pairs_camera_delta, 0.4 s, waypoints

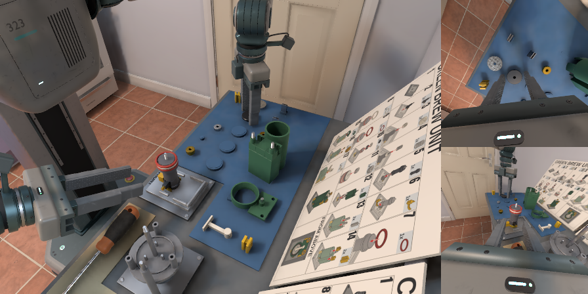R -174 66 592, 78 -16 61, 58 55 -60, 46. L 79 -91 832, 4 71 70, 25 67 -70, 54. Camera 538, -4 -72 -70

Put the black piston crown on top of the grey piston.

R: position x=-1 y=+1 z=-1 rotation rx=+0.0 ry=+0.1 rz=+0.0 | L: position x=-1 y=+0 z=-1 rotation rx=-0.3 ry=-0.3 rz=-0.2 grip=-24
